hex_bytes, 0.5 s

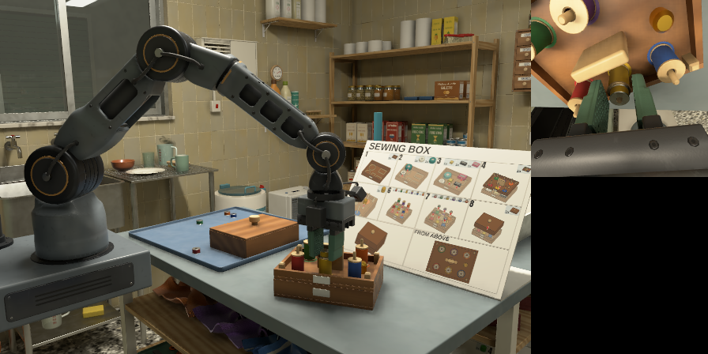R 109 288 838, 0 100 0, 80 0 -60, 30. Base. Camera 381, 0 17 99, 100 2 0

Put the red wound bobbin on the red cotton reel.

8017C86DC800800800B76800800800
